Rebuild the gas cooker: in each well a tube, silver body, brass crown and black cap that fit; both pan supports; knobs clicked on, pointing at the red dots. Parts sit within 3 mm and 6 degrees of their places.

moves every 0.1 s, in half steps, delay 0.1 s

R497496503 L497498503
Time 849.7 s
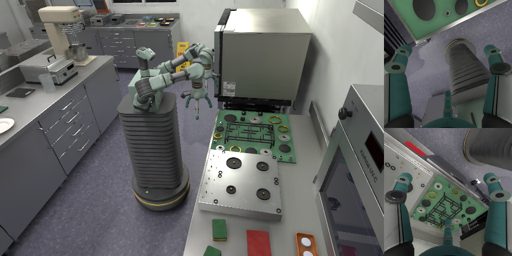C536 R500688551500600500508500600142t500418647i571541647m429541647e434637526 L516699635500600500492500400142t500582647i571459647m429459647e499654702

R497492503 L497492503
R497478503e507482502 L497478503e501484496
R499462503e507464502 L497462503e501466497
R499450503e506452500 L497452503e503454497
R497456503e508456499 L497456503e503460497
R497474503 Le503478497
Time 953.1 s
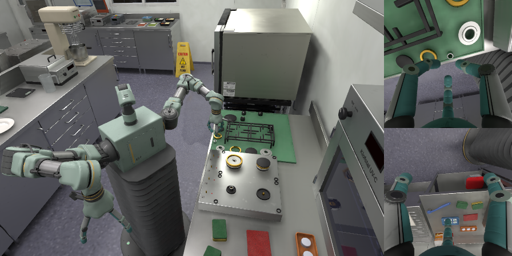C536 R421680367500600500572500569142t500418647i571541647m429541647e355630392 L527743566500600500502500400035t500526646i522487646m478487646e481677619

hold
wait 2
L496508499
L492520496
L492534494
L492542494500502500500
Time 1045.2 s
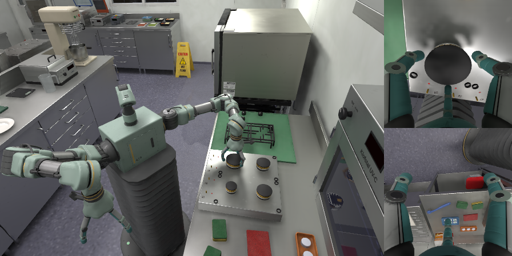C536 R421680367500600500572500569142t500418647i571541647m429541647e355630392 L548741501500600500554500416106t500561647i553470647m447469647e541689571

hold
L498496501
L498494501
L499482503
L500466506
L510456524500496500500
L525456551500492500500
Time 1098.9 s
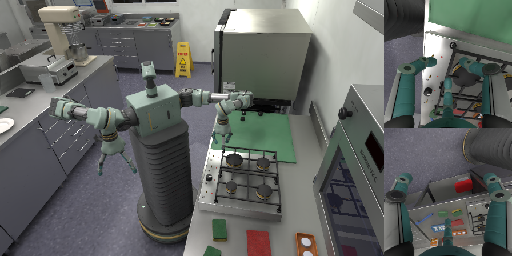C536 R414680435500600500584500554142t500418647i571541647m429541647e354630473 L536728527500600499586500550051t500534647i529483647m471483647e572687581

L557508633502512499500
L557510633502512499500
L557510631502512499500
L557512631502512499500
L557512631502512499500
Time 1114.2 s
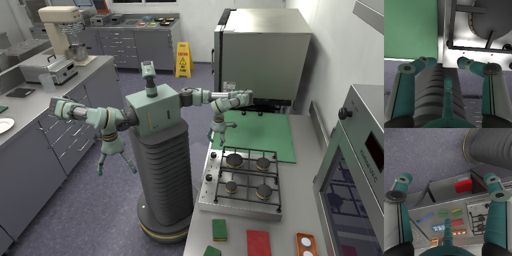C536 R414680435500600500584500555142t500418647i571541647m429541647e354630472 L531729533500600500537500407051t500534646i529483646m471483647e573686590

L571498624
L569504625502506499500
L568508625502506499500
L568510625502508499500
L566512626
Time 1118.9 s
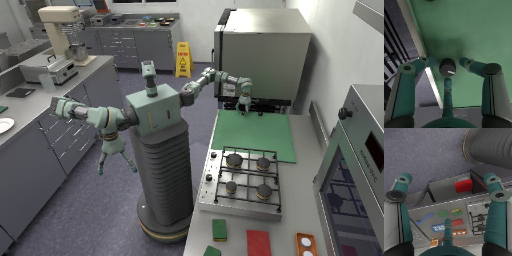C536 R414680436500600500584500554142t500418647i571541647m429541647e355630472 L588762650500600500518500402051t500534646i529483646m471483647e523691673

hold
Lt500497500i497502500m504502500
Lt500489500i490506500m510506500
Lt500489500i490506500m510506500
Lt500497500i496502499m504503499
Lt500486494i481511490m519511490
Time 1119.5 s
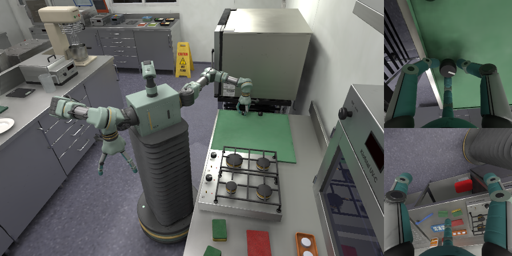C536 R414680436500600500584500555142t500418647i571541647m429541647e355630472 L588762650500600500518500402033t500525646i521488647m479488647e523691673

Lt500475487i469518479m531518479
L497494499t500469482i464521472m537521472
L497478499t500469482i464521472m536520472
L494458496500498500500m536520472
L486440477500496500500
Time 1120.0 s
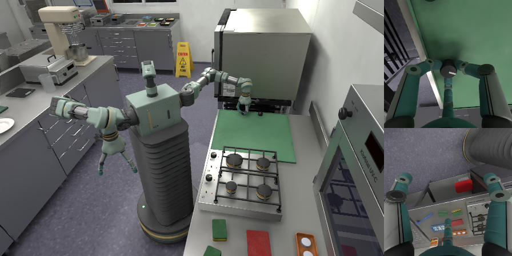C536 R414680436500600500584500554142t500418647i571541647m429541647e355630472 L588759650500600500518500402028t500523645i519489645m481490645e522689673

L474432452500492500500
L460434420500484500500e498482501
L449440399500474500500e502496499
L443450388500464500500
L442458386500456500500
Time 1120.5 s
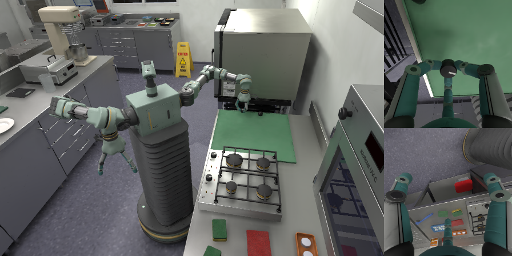C536 R414680436500600500584500555142t500418647i571541647m429541647e354629472 L581747634500600500531500405028t500523645i519489645m481490645e522686673

L445466387500452500500
L445468387498450501500t500469481i463522470m538521470e543520476
L445470387498450501500
L443472388498448501500
L443474388500448500500
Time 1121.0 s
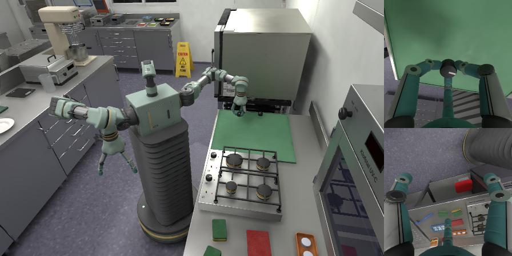C536 R414680436500600500584500554142t500418647i571541647m429541647e354630472 L570741611500600500561500421027t500522645i519489645m481490645e530689668

L443474388500448500500
L445476387500450500500t500468480i462523467m539522467e583514431
L445476387499450503500e588512421
L445476387499450503500
L443478388498450501500
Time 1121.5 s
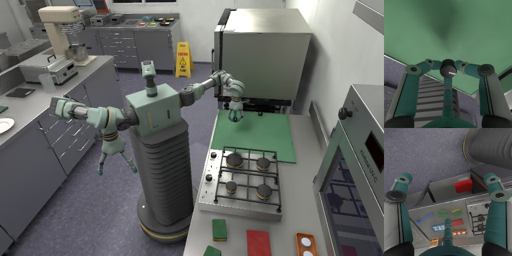C536 R414680436500600500584500554142t500418647i571541647m429541647e354630472 L560737589500600500583500445027t500522645i519489645m481490645e547691655

L442478386500448500500
L442478386500448500500
L442480386500448500500
L443480388498450501500
L443480388498450501500
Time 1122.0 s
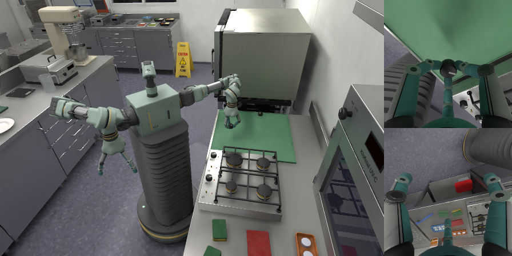C536 R414680436500600500584500554142t500418647i571541647m429541647e354630472 L549733566501600501597500478027t500522645i519489645m481490645e564686630

L443482388498450501500e548468350
L442482386498448501500e539470347
L444484386498448501500e528476346
L444486386498448501500e518484347
L444486386500448500500e507486344
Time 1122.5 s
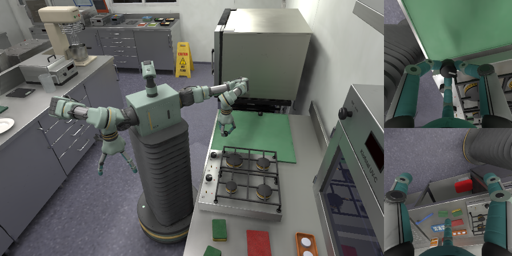C536 R414681436500600500584500555142t500418647i571541647m429541647e354630472 L538730542500600500599500513027t500522645i519489645m481490645e572680599

L442488386500450500500
L442490386500450500500
L442492386498450501500
L444496386498450501500
L444504386498456501500
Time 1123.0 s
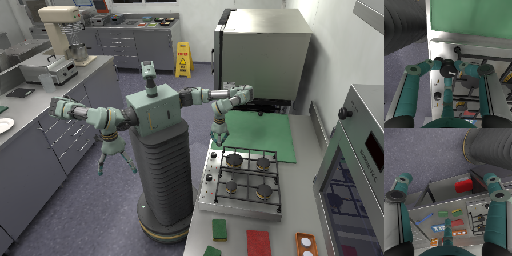C536 R414680435500600500584500554142t500418647i571541647m429541647e354630472 L525728515500600501586499550027t500522645i519489645m481490645e569679568

L446514389498462501500
L452526404498474501500
L461536424498484501500
L476538453
L486534477
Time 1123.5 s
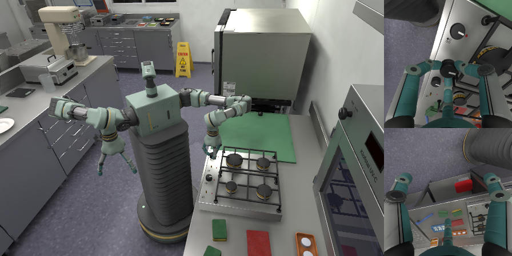C536 R414681435500600500584500555142t500418647i571541647m429541647e354630473 L516732497500600501576500565027t500522645i519489645m481490645e562684548

L496522493
hold
hold
hold
hold
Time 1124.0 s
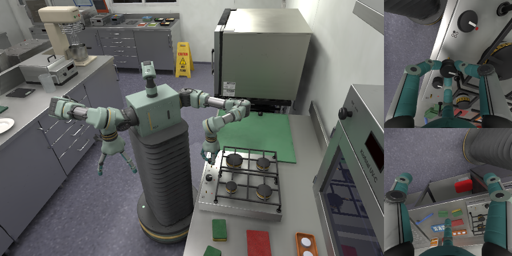C536 R414680435500600500584500554142t500418647i571541647m429541647e354630473 L515736495500600500576500566027t500522645i519489645m481490645e561686547

hold
L501498504
L502498506
hold
L502498506
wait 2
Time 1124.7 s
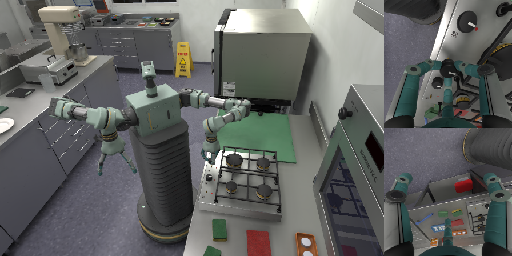C536 R414680435500600500584500555142t500418647i571541647m429541647e354630473 L516737495500600500576500566027t500522645i519489645m481490645e562686548

hold
L501510502503506497500
L501522502505510496500
L501530502505512496500
L501532502
L501526502
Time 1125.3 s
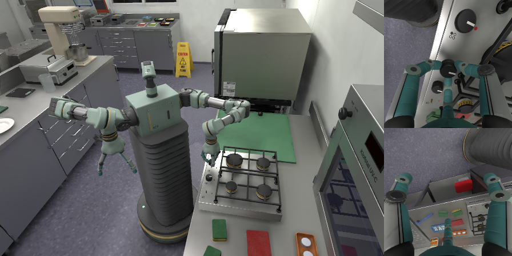C536 R414680435500600500584500555142t500418647i571541647m429541647e354630473 L516742495502600503579497561027t500522645i519489645m481490645e561687546

L499522503500502500500
L499512503
hold
hold
hold
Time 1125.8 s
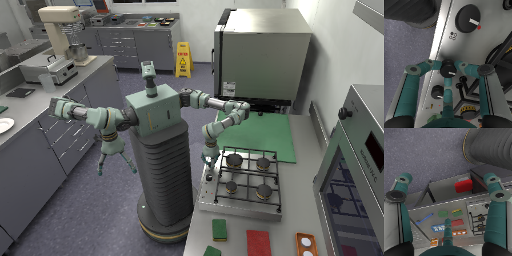C536 R414680435500600500584500555142t500418647i571541647m429541647e354630473 L516744495501600503579497561027t500522645i519489645m481489645e561689546

hold
L501504504
L501510504m540521467
L501520504
L501526504
L501528504
L501530504
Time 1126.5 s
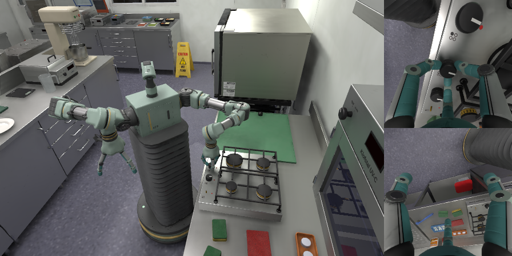C536 R414680436500600500584500555142t500418647i571541647m429541647e354630472 L516746495502600502579497561027t500522644i519489645m482489645e561691546

L501532504m538523467
L501530504
hold
L502524506
L502514506
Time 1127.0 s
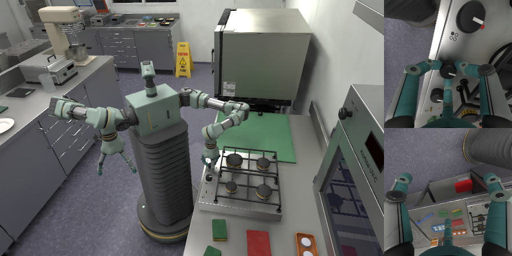C536 R414680436500600500584500554142t500418647i571541647m429541647e354630472 L516747495502600502579498561027t500522644i519489644m482489644e561691546

L502504506
L502498506
L502494506
hold
L501494504
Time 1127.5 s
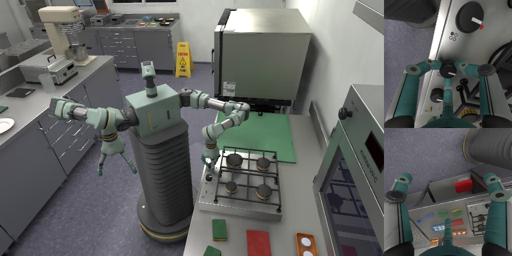C536 R414681435500600500584500554142t500418647i571541647m429541647e354630472 L516746495502600503580497560027t500522644i519489645m481489645e561691546

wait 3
Lt500483492i478513487m523513487
L501496504t500499500i499500500m501500500
Lt500501500i501500500m499499500
Lt500503500i502499500m498499500
Lt500503499i502499499m498499499
Lt500507500i506497500m494497500
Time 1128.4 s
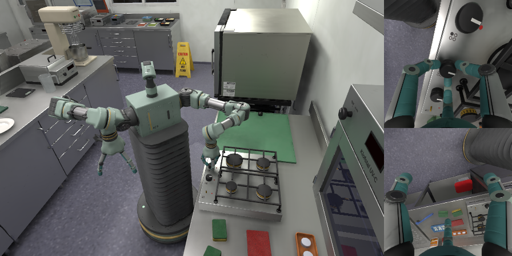C536 R414680435500600500584500555142t500418647i571541647m429541647e354630473 L516746495501600503579497561034t500525645i522487645m478487646e561691546

Lt500507501i508496500m492496500
Lt500506502i506497501m493496501
Li504498501m496498501
Lt500502501
hold
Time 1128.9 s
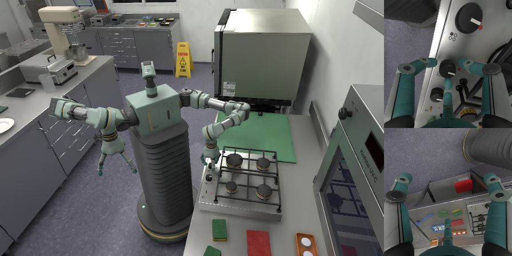C536 R414680435500600500584500554142t500418647i571541647m429541647e354630473 L516746495501600503579497561051t500533646i529483646m470483647e561691546

L499496504
L499484504
L499466504
L506442511500502500500
L516424524500504500500
L533418550500510500500
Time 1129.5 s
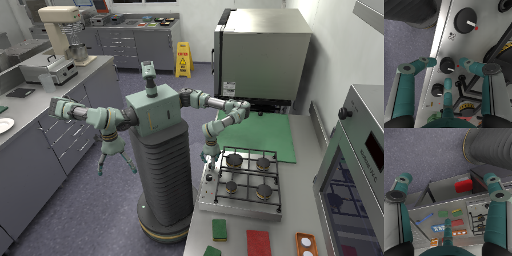C536 R414681435500600500584500555142t500418647i571541647m429541647e354630473 L517737497502600503580497560051t500533646i529483646m470483647e562686547

L553426580500520500500
L568444600500532500500
L573462611500540500500
L573478611500546500500
L573488609500550500500
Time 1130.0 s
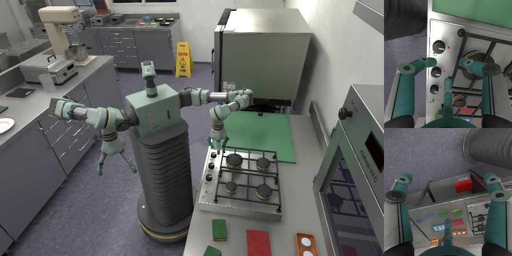C536 R414680436500600500584500555142t500418647i571541647m429541647e354630473 L531727517502600502592497538051t500533646i529483646m470483647e569677569

L573494609501550502500
L572496607501550502500
L573498609500550500500
L572500607500550500500
L571502610500550500500
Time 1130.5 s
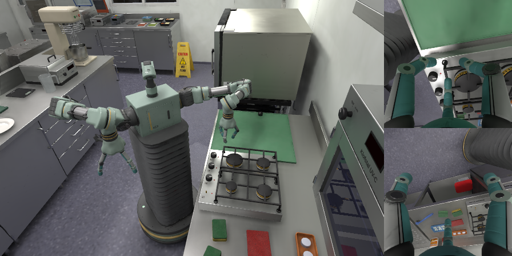C536 R414680436500600500584500555142t500418647i571541647m429541647e354630472 L545727536502600501600498507051t500533646i529483646m470483647e571678600

L570504608500550500500
L570506608500552500500
L572508607502552499500
L572508607502552499500
L572508607502552499500
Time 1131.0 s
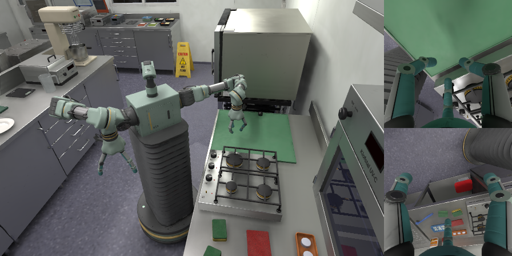C536 R414680436500600500584500554142t500418647i571541647m429541647e354630472 L561729561501600500595499468051t500533646i529483646m470483647e565684627

L570508608500552500500
L570510608500550500500
L570510606500550500500
L570510606500552500500
L570512606502552499500e454524559
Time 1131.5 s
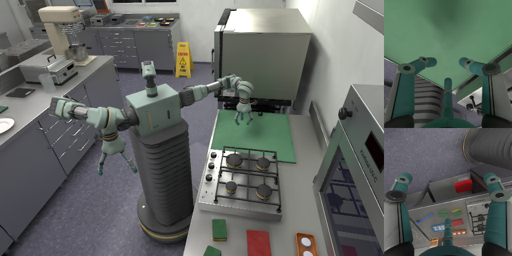C536 R414680436500600500584500554142t500418647i571541647m429541647e354630472 L576732582500600499578499437051t500533646i529483646m470483647e554691646

L570512608502552499500
L570512606501552497500
L570514606500552500500
L570514606499552498500
L570514606500550500500e476492524
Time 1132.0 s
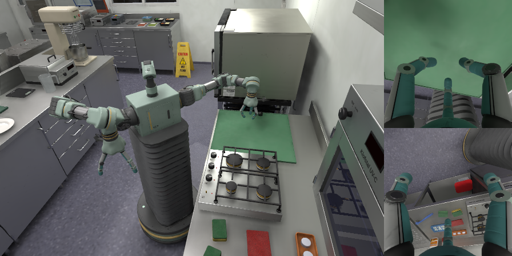C536 R414680436500600500584500555142t500418647i571541647m429541647e354630472 L591735604500600499550499413051t500533646i529483646m470483647e546693655

L570516606501550497500e486492515
L570516606502550499500e492488509
L570520606502552499500e497488503
L570522606502552499500e505488496
L570524608501548497500e511492490
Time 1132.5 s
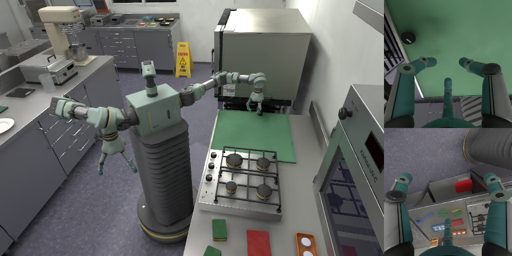C536 R414680436500600500584500554142t500418647i571541647m429541647e354629472 L606740626499600499516499401051t500533646i529483646m470483647e544691658

L570528608501542497500
L565532599501532497500
L557538585502520499500
L541538562
L525534540499504498500
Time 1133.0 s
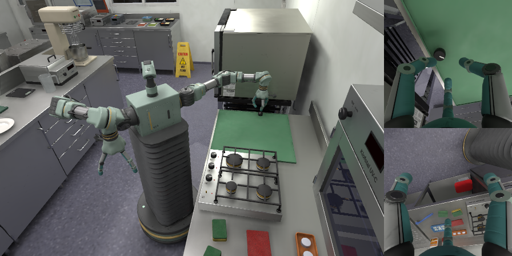C536 R414680436500600500584500554142t500418647i571541647m429541647e354630472 L618747643499600500499500400051t500533646i529483646m470483647e549690653

L511524522499502498500
hold
hold
L498498501
hold
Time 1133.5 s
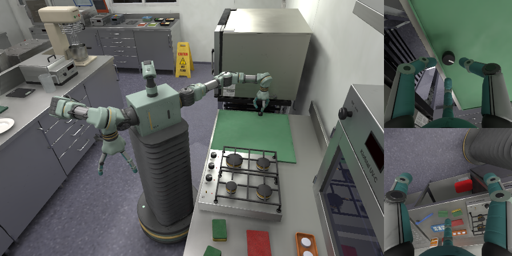C536 R414680436500600500584500554142t500418647i571541647m429541647e354630472 L620750646500600499498499400051t500533646i529483646m470483647e550690652

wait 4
L496496501
L494496500
L493496498
L493496498
hold
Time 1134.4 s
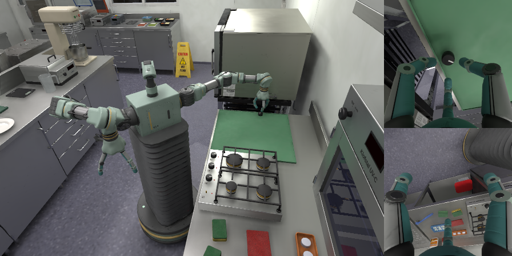C536 R414680436500600500584500555142t500418647i571541647m429541647e354630472 L619750645500600500498500400051t500533646i529483646m470483647e549690652

hold
hold
L498510501
L500522500502500499500
L500536500
L500540500
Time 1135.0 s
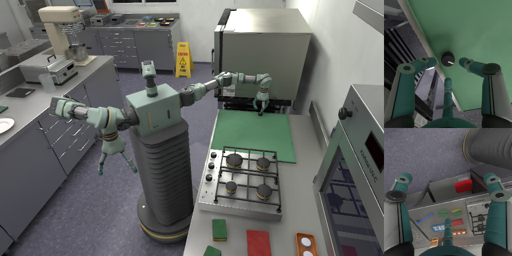C536 R414680436500600500584500554142t500418647i571541647m429541647e354630472 L620753645500600500498500400051t500533646i529483646m470483647e550691652

L498538501e503514495
L496534501e501518496
L496526499e501514497
L496518501
hold
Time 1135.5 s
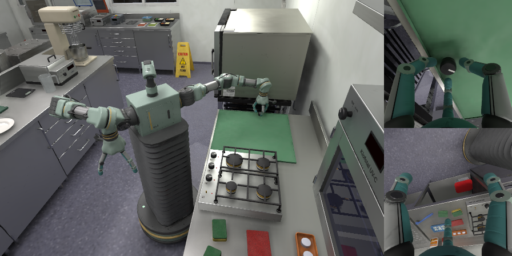C536 R414680436500600500584500555142t500418647i571541647m429541647e354629472 L620761645500600500498500400051t500533646i529483646m470483647e550693651

L498502501
hold
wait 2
Lt500496500i497502500m504502500
Lt500488500i490506500m510506500
Lm510506500
